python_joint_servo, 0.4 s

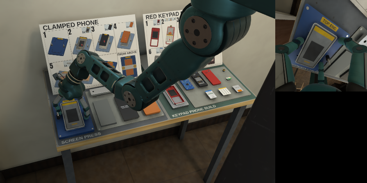R joints -1 24 67 36 -76 108, 544 63 17, 2 -4 -100, -37 -93 3, 108, tips 0 -63 153, 54 31 153, -54 31 153. Torso joints 776. Base. Camera -151 439 818, 51 -54 -67, -68 -73 7
arm.servo_j([-0.014, 0.415, 1.177, 0.622, -1.319, 1.878])
arm.gripper.move(0.108)
arm.move_thumb(0.000, -0.063, 0.153)
arm.move_index(0.054, 0.031, 0.153)
arm.move_middle(-0.054, 0.031, 0.153)
torso.move(0.776)
base.move(0.000, 0.000, 0.000)

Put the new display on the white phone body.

arm.servo_j([-0.013, 0.398, 1.276, 0.610, -1.380, 1.921])
arm.gripper.move(0.106)
arm.move_thumb(0.000, -0.062, 0.153)
arm.move_index(0.053, 0.031, 0.153)
arm.move_middle(-0.053, 0.031, 0.153)
